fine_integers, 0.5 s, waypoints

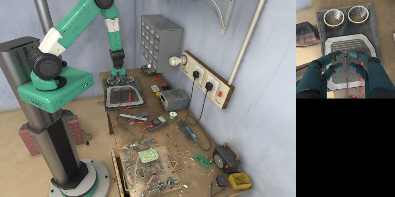R 159 417 127, -18 29 -94, 84 54 0, 19, tips 18 -17 146, 18 17 147, -18 17 146, -18 -17 147. Camera 765 -450 779, -32 73 -61, 90 43 5
15935,41719,12743,-13595,-24817,-2386,1860,1842,-1736,14615,1842,1724,14666,-1842,1712,14642,-1842,-1706,14662

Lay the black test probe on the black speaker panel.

done
